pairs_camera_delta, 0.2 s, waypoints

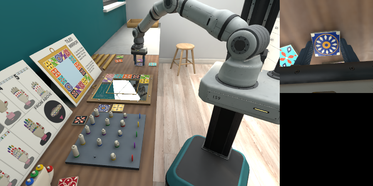R -3 -225 1280, 3 85 53, -94 -15 30, 55. Base. Camera 502, -3 -85 -53

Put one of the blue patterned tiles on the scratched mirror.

position x=-1 y=-10 z=-9 rotation rx=+0.1 ry=+0.0 rz=+0.0 grip=-8 | base forward=+0 left=+0 turn_left=+0.0
